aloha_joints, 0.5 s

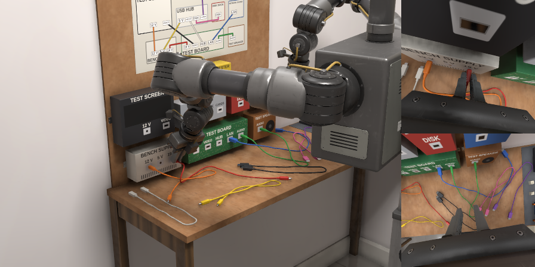R joints 124 36 -119 136 -68 -2 11, 447 -251 215, 26 -3 -97, -9 -100 0, 26. L joints 94 13 -119 90 -47 -27 -27, 654 91 71, 55 -10 -83, -18 -98 0, 10. Torso joints 728. Base. Camera -486 1358 780, 59 -73 -35, -78 -63 -2
[1.645, 0.228, -2.078, 1.566, -0.828, -0.463, -0.470, 0.09, 2.160, 0.623, -2.077, 2.378, -1.193, -0.027, 0.197, 0.23, 0.728, 0.000, 0.000, 0.000]

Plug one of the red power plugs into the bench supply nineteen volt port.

[1.644, 0.227, -2.078, 1.565, -0.828, -0.463, -0.471, 0.18, 2.160, 0.623, -2.077, 2.378, -1.193, -0.027, 0.198, 0.23, 0.728, 0.000, 0.000, 0.000]
